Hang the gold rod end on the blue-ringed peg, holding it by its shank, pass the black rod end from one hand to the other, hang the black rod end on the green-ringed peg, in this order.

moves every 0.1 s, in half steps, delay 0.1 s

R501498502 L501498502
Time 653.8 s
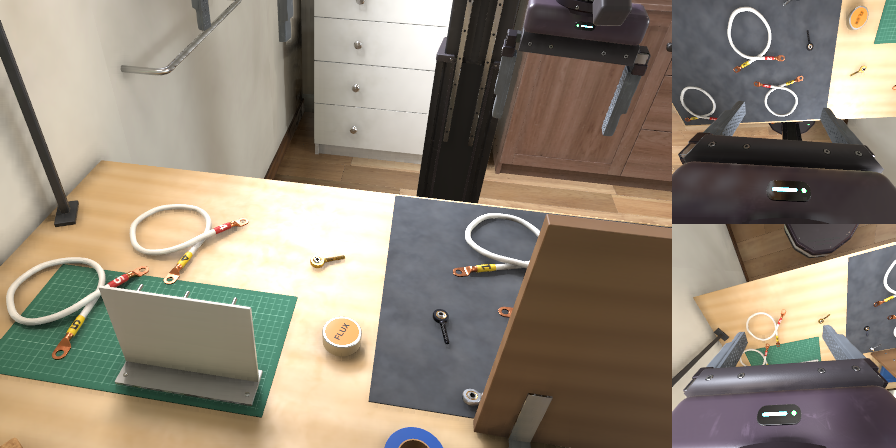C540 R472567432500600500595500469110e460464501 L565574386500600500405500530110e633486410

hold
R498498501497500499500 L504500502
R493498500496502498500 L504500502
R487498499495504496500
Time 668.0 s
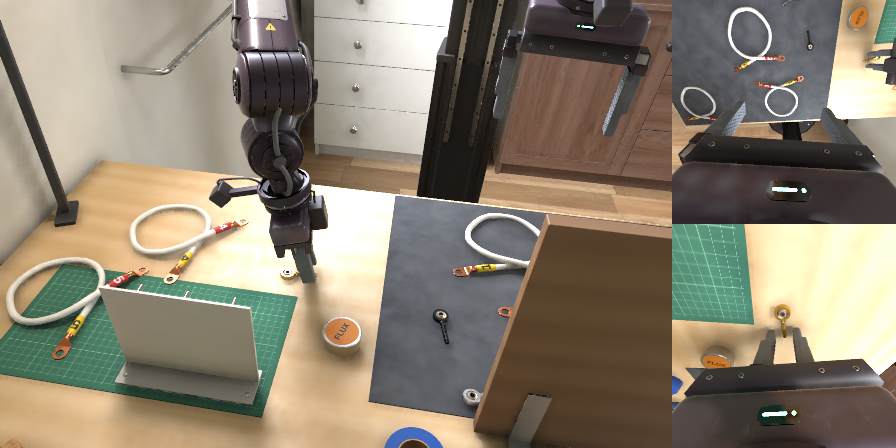C540 R496639389520598500499500600025e476532454 L565574386500600500405500530110e633486410

hold
hold
R501498502500500500476
hold
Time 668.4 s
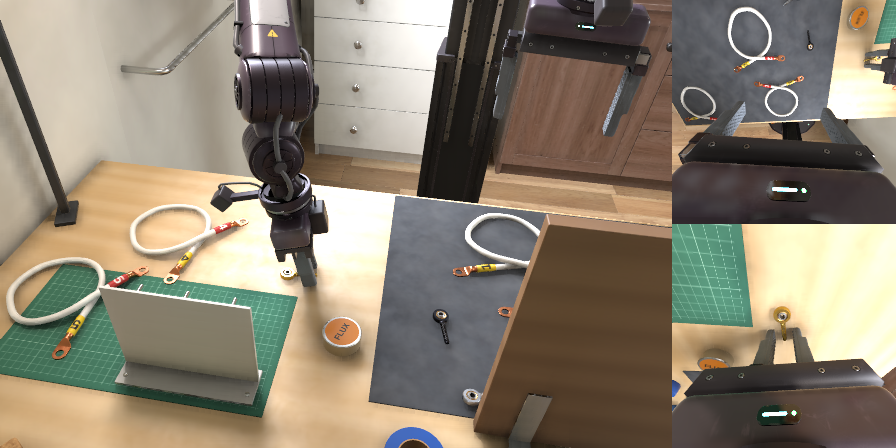C540 R496640389520598500499500600025e476533453 L565574386500600500405500530110e633486410

hold
R501498504
hold
hold
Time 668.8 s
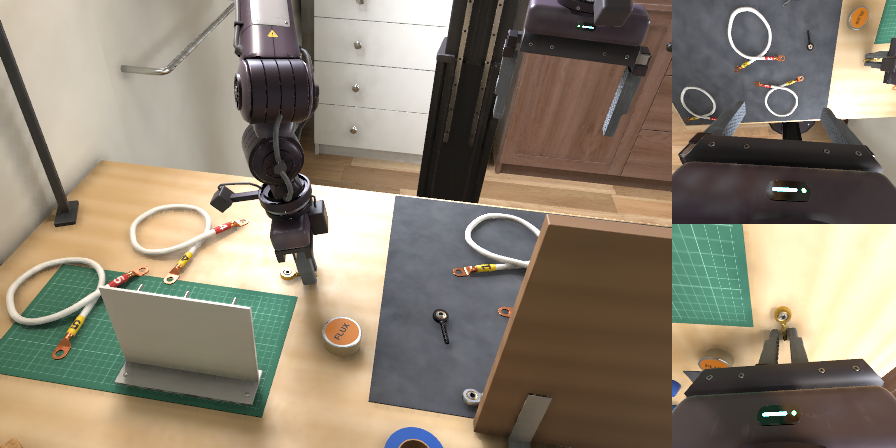C540 R496640389520598500499500600006e476533453 L565574386500600500405500530110e633486410

hold
hold
R502496503
R502484503
R499470503
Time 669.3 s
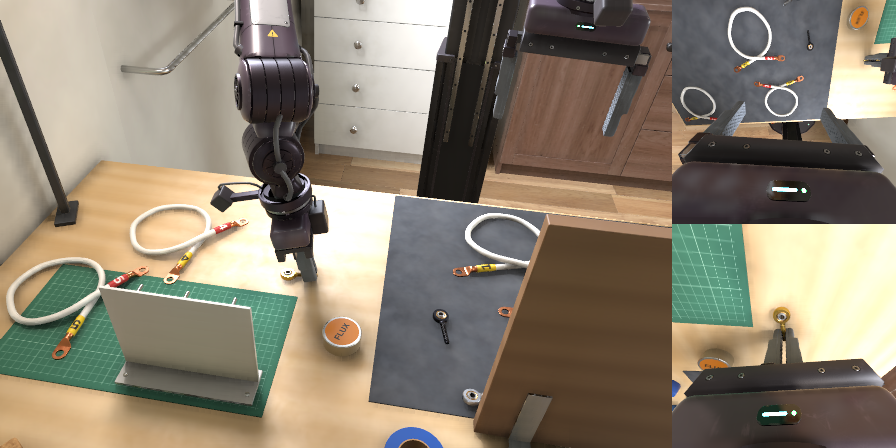C540 R496639389520598500499500600005e476532454 L565574385500600500405500530110e633486410

R499458503
R503454505e489472502
R501458504e493474497
R501466504
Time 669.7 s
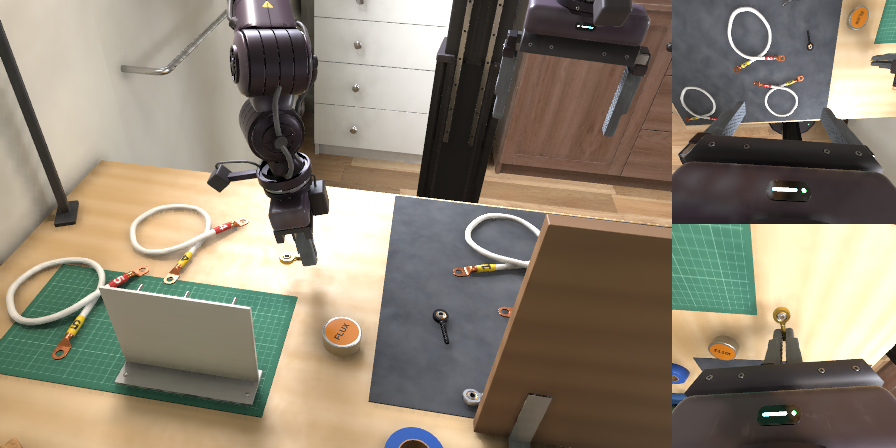C540 R495630389520598500499500600005e472526455 L565574386500600500405500531110e633486410

R501480502
hold
hold
hold
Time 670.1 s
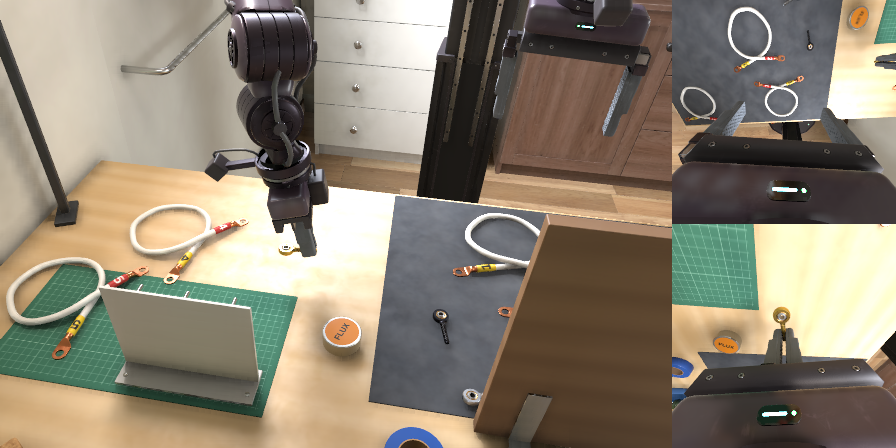C540 R495628389520598500499500600005e471525455 L565574385500600500405500530110e633486410

R487488499489492509500
R470478494480482520500
R456472488475474531500
R449470483469468537500
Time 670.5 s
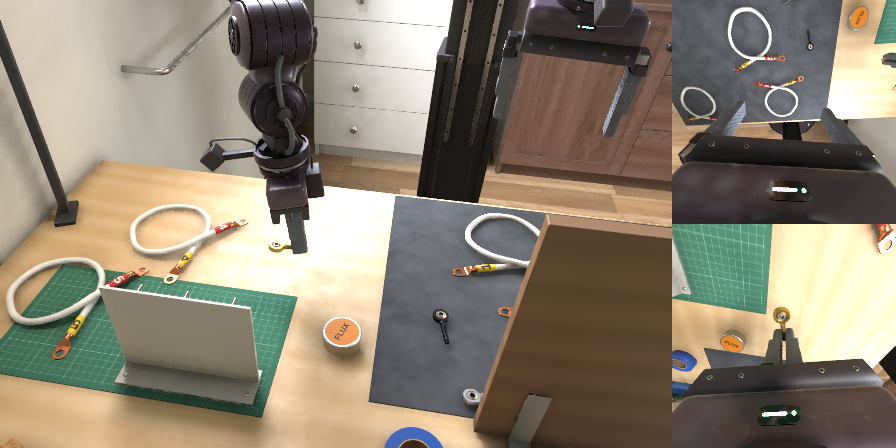C540 R489624387507599490486511598005e466521458 L565574386500600500405500531110e633486410

R446468480464464540500
R445470478465464542500
R445474478465464542500e475476524
R446478480462464541500
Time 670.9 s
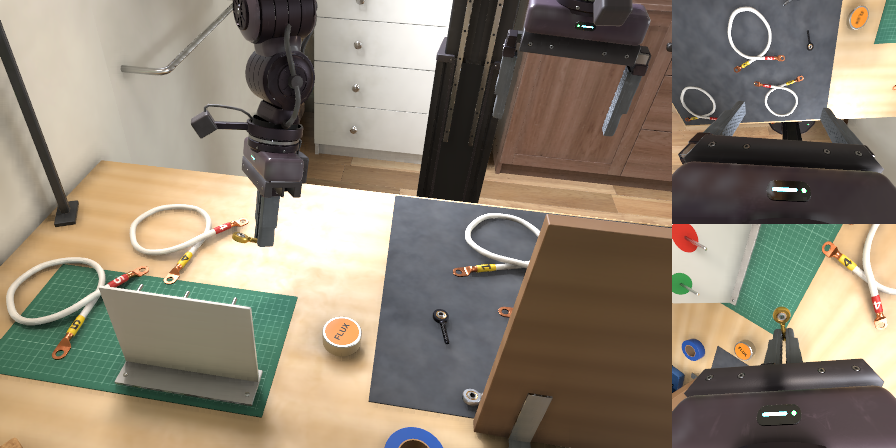C540 R479619382486593466457526587005e461516463 L565574386500600500405500530110e633486410

R449480481462464541500e470508541
R450484478464464540500e468528547
R450490478464464540500e469540551
R451492479462464541500e477544546
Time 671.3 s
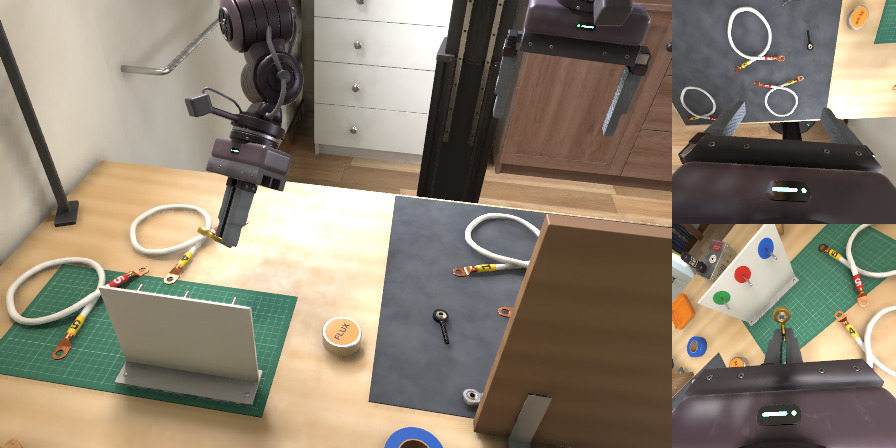C540 R467615377474573437427528563005e454516472 L565574386500600500405500530110e633486410

R453496483462464541500e486548538
R455498482462464541500e498556523
R456504481464464540500e509568511
R461508477466468536500e522576500
